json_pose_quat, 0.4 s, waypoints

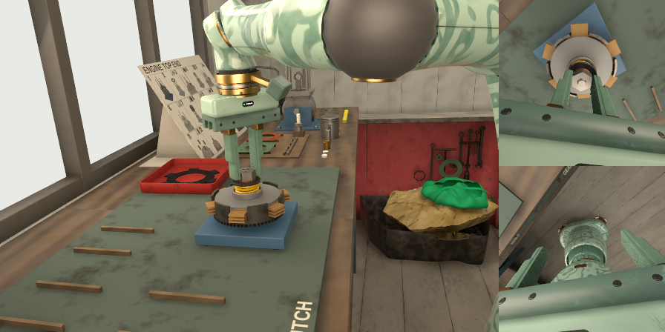R 407 -64 1023, 0 0 -100, 0 -100 0, 110. L 412 468 877, 0 0 -100, 26 97 0, 28. Base. Camera -60 895 1081, 70 -65 -30, -69 -72 -7
{"right": {"position": [0.407, -0.064, 1.023], "rotation": [0.000, -1.000, 0.000, 0.001], "gripper": 0.110}, "left": {"position": [0.412, 0.468, 0.877], "rotation": [0.001, 0.130, 0.992, 0.001], "gripper": 0.028}, "base": [0.000, 0.000, 0.000]}

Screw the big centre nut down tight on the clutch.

{"left": {"position": [0.413, 0.468, 0.880], "rotation": [0.000, 0.139, 0.990, 0.002], "gripper": 0.050}}
